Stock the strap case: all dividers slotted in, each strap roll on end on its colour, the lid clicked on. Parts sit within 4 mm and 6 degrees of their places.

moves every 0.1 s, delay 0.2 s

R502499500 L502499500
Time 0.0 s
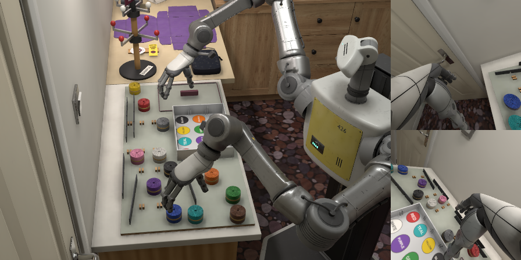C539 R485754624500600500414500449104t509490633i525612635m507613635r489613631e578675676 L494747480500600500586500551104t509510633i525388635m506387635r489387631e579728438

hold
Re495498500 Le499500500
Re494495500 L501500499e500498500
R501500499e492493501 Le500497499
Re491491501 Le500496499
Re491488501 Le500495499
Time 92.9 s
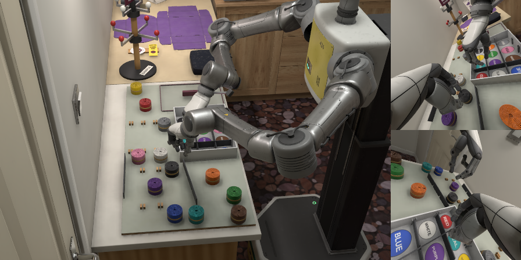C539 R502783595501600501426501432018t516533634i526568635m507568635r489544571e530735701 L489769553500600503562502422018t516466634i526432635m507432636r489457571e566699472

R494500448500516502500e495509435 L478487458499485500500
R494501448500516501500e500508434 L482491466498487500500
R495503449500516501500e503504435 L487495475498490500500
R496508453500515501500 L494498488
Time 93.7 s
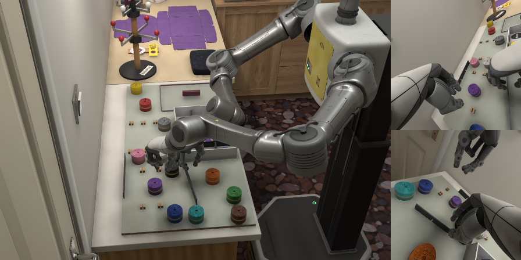C539 R497787553501600501404501471018t516533634i526568635m507568635r489544571e529743650 L475763527500600500584500445018t516466634i526432635m507432636r489457571e570693468

hold
hold
L501499501
hold
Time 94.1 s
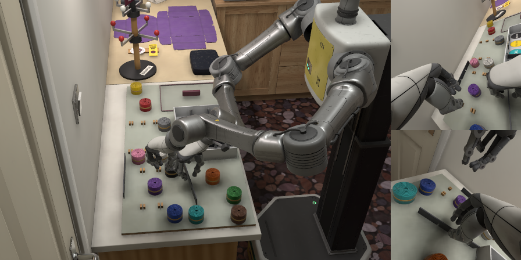C539 R496793549500600500403500475018t516533634i526568635m507568635r489544571e532745645 L475763528500600500584500445018t516466634i526432635m507432636r489457571e570693469

hold
R500499502 L501499502
L501498503
R500499502
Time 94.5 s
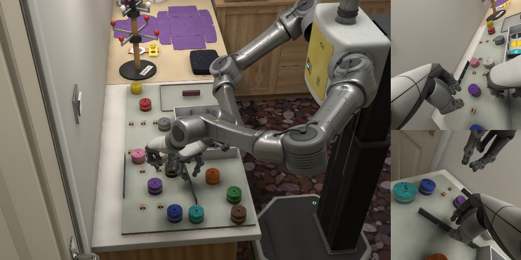C539 R496793549500600500403500475018t516533634i526568635m507568635r489544571e531745645 L475763527500600500584500445018t516466634i526432635m507432636r489457571e570693469

hold
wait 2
R501505502t501503500i500497500m500497500
R501511502t501505500i500496500m500496500
R501514502i500496500m500496500e502503499
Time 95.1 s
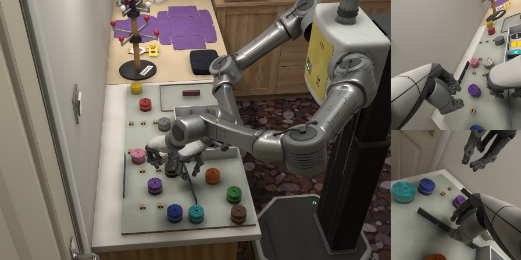C539 R496793550500600500403500475018t516533634i526568635m507568635r489544571e531745645 L475763528500600500584500445018t516466634i526432635m507432636r489457571e570693469

R501512502t501504500i500496500m500496500
R501507502t501504500i500496500m500496500
Ri500496500m500496500
R501499501t501504500i500495500m500496500
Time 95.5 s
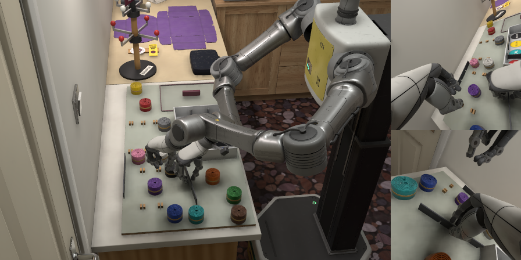C539 R496798550500600500403500475009t517538634i526563635m507563635r489544571e532747645 L475763528500600500584500445018t516466634i526432635m507432636r489457571e570693469

Rt501504500i500495500m500496500
Rt500500501i500495500m500495500
Rt500503499i499498499m500499499
Rt501511496i498496498m499497498r500500498
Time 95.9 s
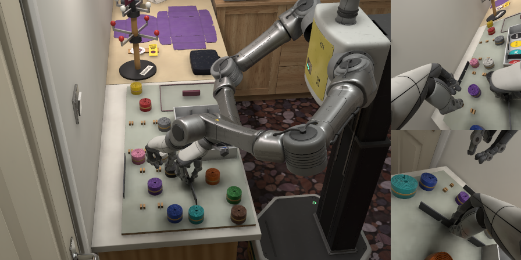C539 R496799550500600500403500475001t517542635i526558636m507559635r489544571e533747646 L475762528500600500584500445018t516466634i526432635m507432636r489457571e570693469

R501499501t502518493i498495497m499496497r500500497
R501492501t502517493i498493497m499493497r500500497
R501484501t501516494i498491497r500500497 L500500503500499500500
R501476501t501515494i498490496m500492496r500500497 L493503509500495500500
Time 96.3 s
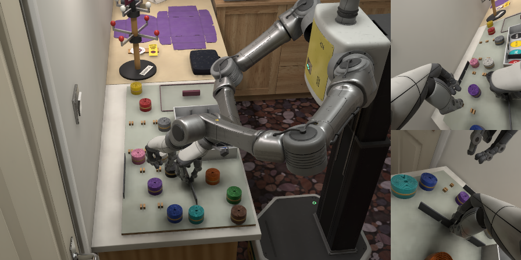C539 R496799550500600500403500475000t517543634i525558636m507558635r489544569e533747645 L475763528500600500584500445018t516466634i526432635m507432636r489457571e570693469

R501470502t501515494r500500497 L484507516500491500500
R501463508500497500500t501515494r500501497e488483508 L474511524500487500500
R502460518500492500500t501516494m499493497r500501497 L467515530499484501500
R504471534499484500500t501516494i498492497r500501497 L464517533499482501500
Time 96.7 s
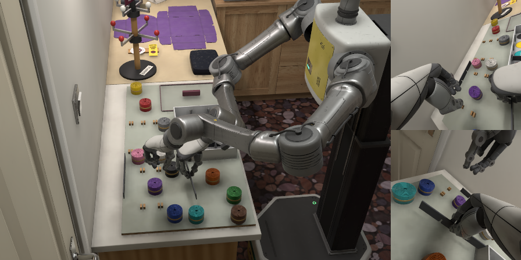C539 R496790550500600500403500475000t517543634i525558635m507557635r489544565e531744646 L472764531501600500587500451018t516466634i526432635m507432636r489457571e566696471

R507487548499477500500t501516494r500501497 L463517534499481501500
R508497555499474501500t501516494e495494575 L463516534500481501500
R508499556499473501500t501516494r500501499e499489575 L464516534500481501500
R508500556499473501500t501516494r500501499e504485575 L466519531500482501500
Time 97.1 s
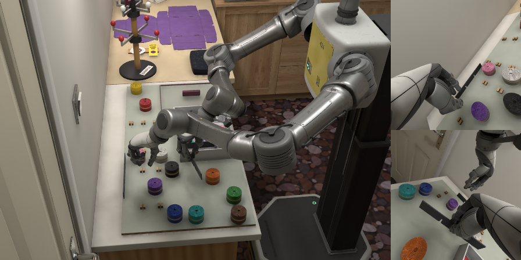C539 R497779562499600499410499456000t517543634i525558635m507557635r489545562e526740663 L457771543501600500596499473018t516466634i526432635m507432636r489457571e553706484

R508500556499473501500t501516494e508481573 L468523529499483502500
R508500556499473501500t500516494e511475570 L473527524499486502500
R508500556499472501500t500516494 L479531520499489501500
R508500556499472501500t500516494 L488530512499493501500
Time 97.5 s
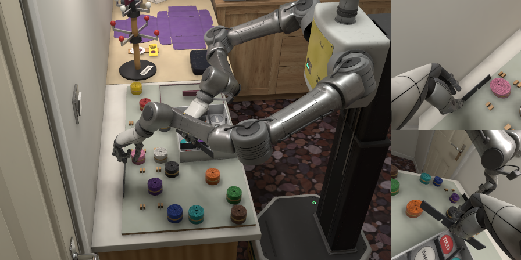C539 R500779584497600497433496426000t517543634i525558635m507557635r489546560e527734693 L443780555501600501600499498018t516466634i526432635m507432636r489457571e541715503

R508500555499473501500t500516494 L495524505
R508500555500473501500t500516494 L500514500500498501500
R507500554500473501500t500516494 L501505499
R507501553500474501500t500516494 L501500499500500501500
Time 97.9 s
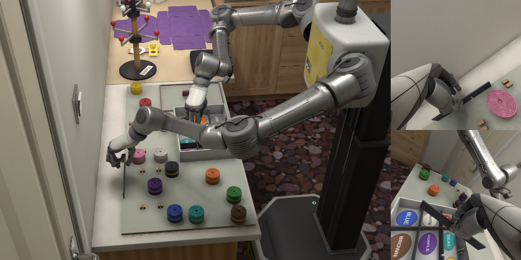C539 R503779607496600495466494406000t517543634i525558635m507557635r489546560e533720718 L436791561501600500600499509018t516466634i526432635m507432636r489457571e537723517

R506502550500476502500t500516494
R505505539500481501500t500516494
R504507526500487501500t500516494
R503506513500493500500t499516494
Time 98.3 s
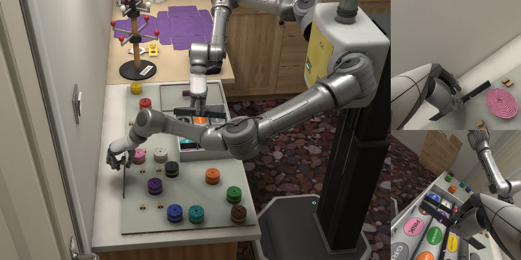C539 R506780628495600493502493400000t517543634i525558635m507557635r489546560e539699731 L436793561500600500600500510018t516466634i526432635m507432636r489457571e537725517

R502502505t499516494
R501500500t499516494
Rt499516494
Rt499516494
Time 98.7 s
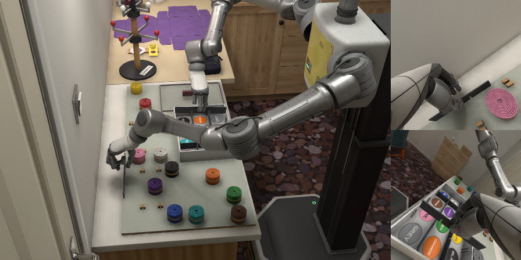C539 R507782635495599491514492401000t517543634i525558635m507557635r489546560e541696734 L436793561500600500600500510018t516466634i526432635m507432636r489457571e537725517

Rt499515494
Rt499515494 L502499499
R502499498t499515494 L502498498
Rt499515495i499491497
Rt499515495 L502499498
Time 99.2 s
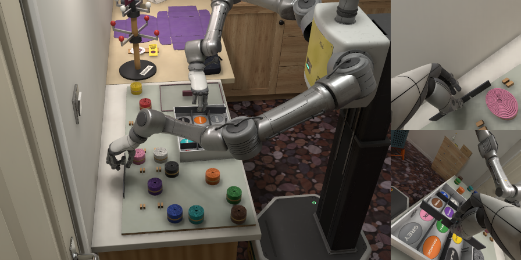C539 R506782635495600492514492401000t517543634i525558635m507557635r489546560e541696734 L436793561500600500600500510018t516466634i526432635m507432636r489457571e537725517

Rt499515495
Rt499516494i498492497
R502501499t499516494
R502504499501499500500t499516494
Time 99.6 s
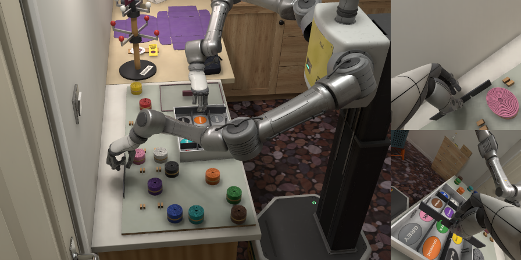C539 R507782635495600492514492401000t517543634i526557636m507557635r489546560e541697734 L436793561500600500600500510018t516466634i526432635m507432636r489457571e537725517

R503507500t498516494
R502506500t498516494
R503504500t498516494
R504502499t498516494
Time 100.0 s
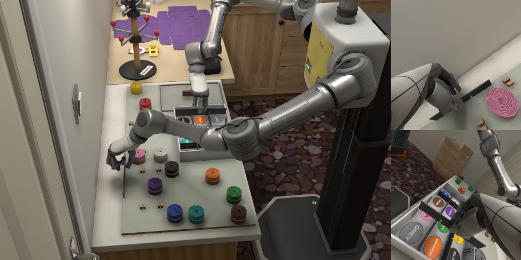C539 R507784635496600493515493401000t517543634i526557636m507557635r489546560e540697733 L436793561500600500600500510018t516466634i526432635m507432636r489457571e537725517

R504501499t498516494
R503502499500500498500t498516494
R501504499500500497500t498516494e495501495
R500506499500500496500t498516494
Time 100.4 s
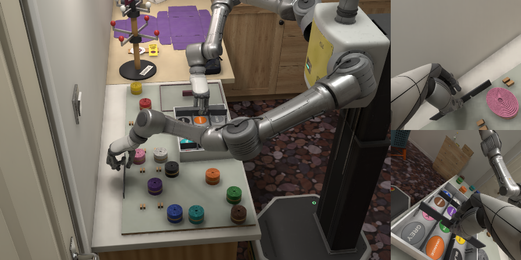C539 R508786635496600493515493401000t517543634i526557636m507557635r489546560e540698733 L436793561500600500600500510018t516466634i526432635m507432636r489457571e537725517

R500509499501500496500t498516494
R501512499t498516494
R501514499t498516494
R501516500t498516494
